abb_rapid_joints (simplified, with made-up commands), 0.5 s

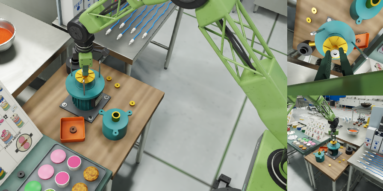R joints 0 46 94 0 40 -40, 920 2 208, 0 0 -100, -64 76 0, 23. Torso joints 681. Base. Camera 417 722 1190, 19 -59 -78, -88 -45 12
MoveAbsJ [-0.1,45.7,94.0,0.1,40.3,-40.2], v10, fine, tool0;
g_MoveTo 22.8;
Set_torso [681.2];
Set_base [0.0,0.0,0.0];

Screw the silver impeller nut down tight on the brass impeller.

MoveAbsJ [-0.1,45.6,94.0,0.1,40.3,5.6], v10, fine, tool0;
g_MoveTo 0.0;
Set_base [0.0,-0.1,0.0];
